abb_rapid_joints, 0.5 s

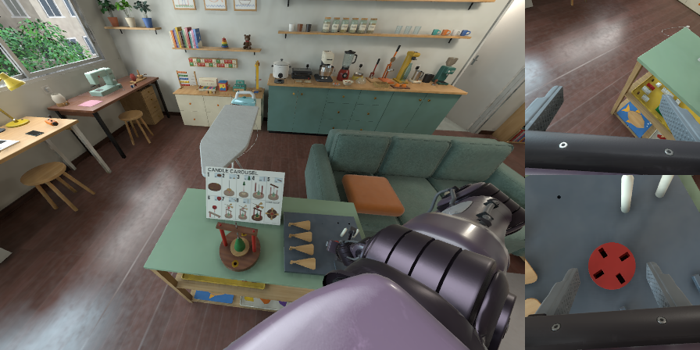R joints -26 78 -48 96 9 -40 -48, 232 -529 77, 29 -45 -85, -85 -53 0, 76. L joints -1 113 -110 141 74 1 -112, 240 398 347, 83 -2 -56, 7 -99 13, 110. Torso joints 916. Base. Head -34 43. Camera 135 -31 873, 60 -42 -69, -56 -83 1
T_ROB_R: MoveAbsJ [-26.4,78.4,-48.0,96.3,9.3,-40.3,-47.6], vmax, fine, tool0;
T_ROB_R: g_MoveTo 76.0;
T_ROB_L: MoveAbsJ [-1.0,113.3,-110.4,140.7,74.1,1.0,-111.7], vmax, fine, tool0;
T_ROB_L: g_MoveTo 110.0;
Set_torso [915.9];
Set_base [0.0,0.0,0.0];
Set_head [-34.2,43.1];

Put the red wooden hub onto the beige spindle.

T_ROB_R: MoveAbsJ [-22.1,71.0,-47.6,86.0,7.5,-35.7,-51.9], vmax, fine, tool0;
T_ROB_L: MoveAbsJ [-1.0,113.3,-110.4,140.6,74.1,1.0,-111.6], vmax, fine, tool0;
Set_head [-34.0,43.1];
